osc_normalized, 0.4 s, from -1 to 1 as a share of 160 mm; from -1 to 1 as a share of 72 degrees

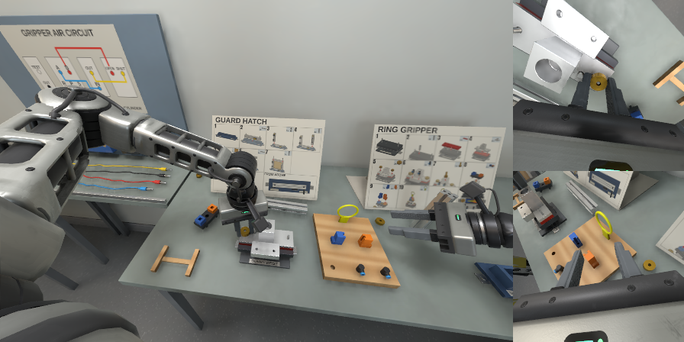R 504 -196 124, 20 81 -55, 97 -24 0, 50. L 361 168 79, 0 0 -100, -61 80 0, 25. Base. Head 22 38. Camera 120 33 497, 73 30 -61, 38 -92 0

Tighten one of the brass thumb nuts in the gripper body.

[0.000, 0.000, 0.000, 0.000, 0.000, 0.000, 0.09, -0.001, 0.003, 0.000, 0.000, 0.000, -0.667, 1.00, 0.000, 0.000, 0.000, 0.000, 0.000]
